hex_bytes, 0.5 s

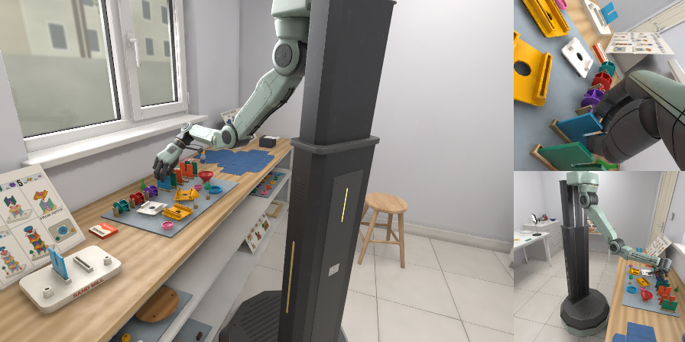R -435 513 1253, -38 92 4, -34 -10 -93, 15, tips 20 39 148, 31 73 150, 8 74 150, -13 48 80. Base. Camera 595, 1 35 94, 100 -4 0

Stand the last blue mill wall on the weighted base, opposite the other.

80480080B800800800F187FF8387FD8007BF7FC8007B27F2800800800800800800
